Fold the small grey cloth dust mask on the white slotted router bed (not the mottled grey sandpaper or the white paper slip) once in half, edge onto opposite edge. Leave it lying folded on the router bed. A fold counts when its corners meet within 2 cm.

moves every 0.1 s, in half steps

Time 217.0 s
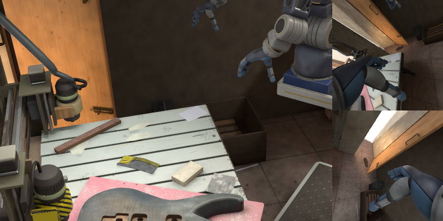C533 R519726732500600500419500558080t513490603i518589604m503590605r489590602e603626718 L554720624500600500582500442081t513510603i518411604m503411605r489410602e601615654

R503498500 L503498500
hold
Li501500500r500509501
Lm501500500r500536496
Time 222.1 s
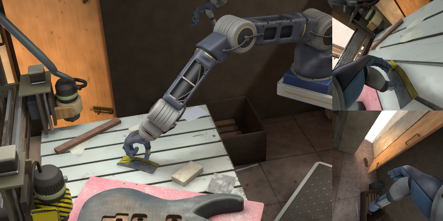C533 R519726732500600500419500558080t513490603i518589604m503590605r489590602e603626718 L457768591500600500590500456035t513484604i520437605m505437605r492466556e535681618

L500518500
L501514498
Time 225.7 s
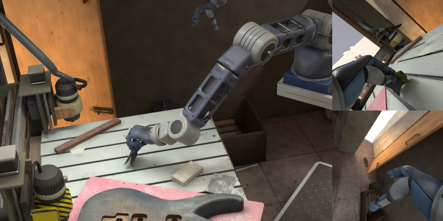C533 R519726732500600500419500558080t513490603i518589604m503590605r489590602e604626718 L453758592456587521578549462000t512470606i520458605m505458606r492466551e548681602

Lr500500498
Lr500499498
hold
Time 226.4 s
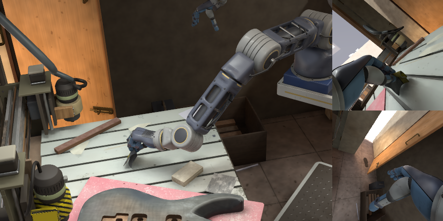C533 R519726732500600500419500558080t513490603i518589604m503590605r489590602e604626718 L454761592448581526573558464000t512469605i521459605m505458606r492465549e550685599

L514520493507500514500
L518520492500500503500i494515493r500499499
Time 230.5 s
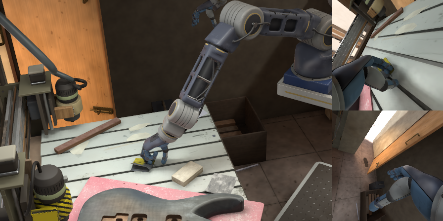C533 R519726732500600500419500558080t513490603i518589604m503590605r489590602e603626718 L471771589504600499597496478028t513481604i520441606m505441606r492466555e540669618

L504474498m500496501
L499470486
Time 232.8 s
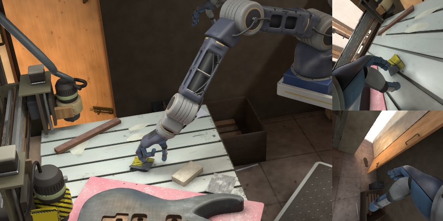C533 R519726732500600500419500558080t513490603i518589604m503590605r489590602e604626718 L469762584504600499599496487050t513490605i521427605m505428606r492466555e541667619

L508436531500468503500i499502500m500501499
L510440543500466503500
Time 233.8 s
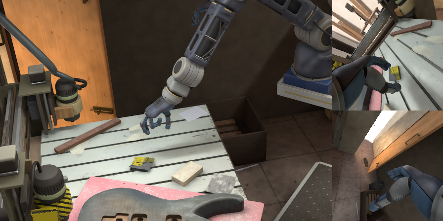C533 R519726732500600500419500558080t513490603i518589604m503590605r489590602e604626718 L473748600500600500597500522050t512492604i520429606m505429605r492466555e548645634

hold
hold
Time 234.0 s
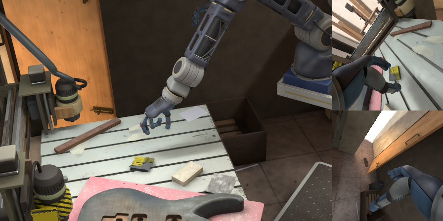C533 R519726732500600500419500558080t513490603i518589604m503590605r489590602e604626718 L473748600500600500598500522050t512492604i520429606m505429605r492466555e548645634

hold
L501498498
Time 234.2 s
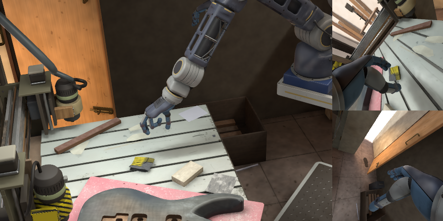C533 R519726732500600500419500558080t513490603i518589604m503590605r489590602e604626718 L473748600500600500598500522050t512492604i520429606m505429605r492466555e548645634

hold
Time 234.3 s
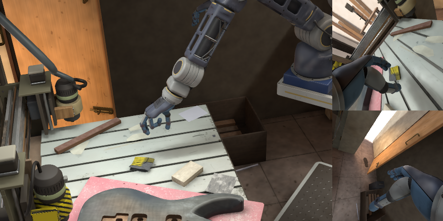C533 R519726732500600500419500558080t513490603i518589604m503590605r489590602e604626718 L473748600500600500598500522050t512492604i520429606m505429605r492466555e548645634

hold
hold
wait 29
done
